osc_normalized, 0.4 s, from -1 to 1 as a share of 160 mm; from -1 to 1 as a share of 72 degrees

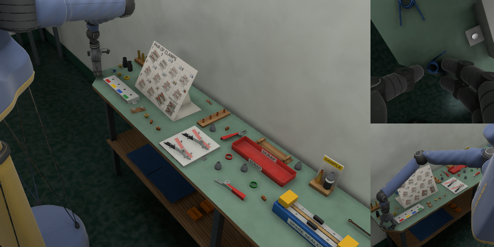R 839 -124 22, 2 1 -100, -94 -34 -2, 25, tips 0 -25 176, 15 23 178, -15 23 178. Base. Camera -939 -1015 1163, 77 14 -63, 20 -98 2

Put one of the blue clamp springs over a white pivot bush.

[0.000, 0.000, 0.000, 0.000, 0.000, 0.000, 0.78, 0.000, 0.024, 0.000, 0.000, -0.029, -0.005, 0.000, -0.031, 0.000, 0.000, 0.000, 0.000]
